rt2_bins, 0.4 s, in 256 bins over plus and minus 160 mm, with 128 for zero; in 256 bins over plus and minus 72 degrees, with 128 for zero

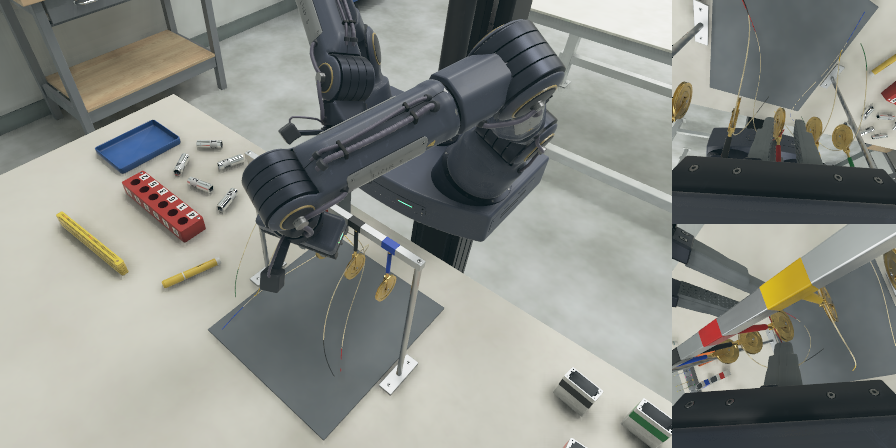R 436 106 1085, 41 33 -85, -27 -84 -46, 0. L 504 114 1096, -40 -21 -89, 33 -94 8, 24. Base. Camera 845 476 1654, -51 -47 -72, -68 73 0

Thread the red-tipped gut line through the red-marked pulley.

0 135 127 132 125 138 134 255 124 126 123 127 128 126 200 128 128 128
